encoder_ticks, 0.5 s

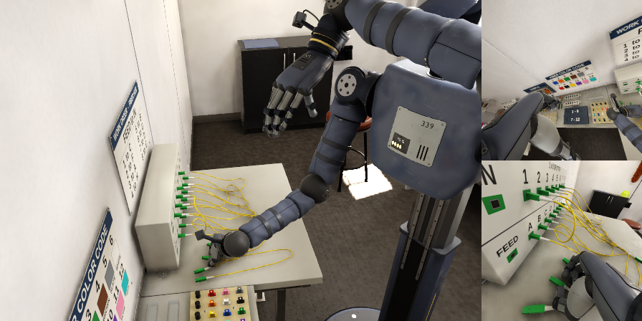R joints 21 1 -5 65 -41 -92 136, 539 -349 899, 37 -24 -90, -54 -84 0, 7, tips 17 31 106, 18 63 107, 6 43 74, -10 40 66, -21 39 59. L joints 128 5 -83 94 92 -97 88, 433 -86 1471, 0 0 -100, -100 0 0, 96, tips 15 12 123, 21 -106 124, 4 -106 125, -13 -107 122, -28 -104 102. Torso joints 912. Base. Camera 863 419 1787, -44 -73 -53, -84 54 -5
2283,2058,1993,2791,1579,1006,3600,7,17,31,106,18,63,107,6,43,74,-10,40,66,-21,39,59,3509,2110,1100,3113,3093,948,3053,96,15,12,123,21,-106,124,4,-106,125,-13,-107,122,-28,-104,102,912,0,0,2048

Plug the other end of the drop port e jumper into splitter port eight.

2286,2056,1992,2784,1577,1008,3604,2,18,35,106,18,59,107,6,44,74,-10,40,66,-21,39,59,3509,2110,1100,3112,3093,948,3053,96,15,12,123,21,-106,124,4,-106,125,-13,-107,122,-28,-104,102,912,0,0,2048
